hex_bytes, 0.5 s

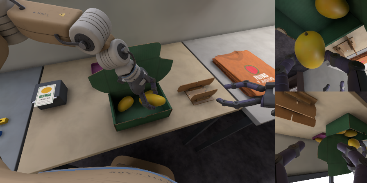R 314 350 258, -60 62 51, -65 0 -76, 63, tips 0 -40 146, 0 40 147. L 66 388 274, 55 83 4, 26 -22 94, 41, tips 0 12 144, 0 -45 150. Base. Head 13 52. Camera 525, 0 80 61, 100 0 0

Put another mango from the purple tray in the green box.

7FD8038018008008007E18008008008008008007C48198267F77F4817CAC800800800800800800800800800800800
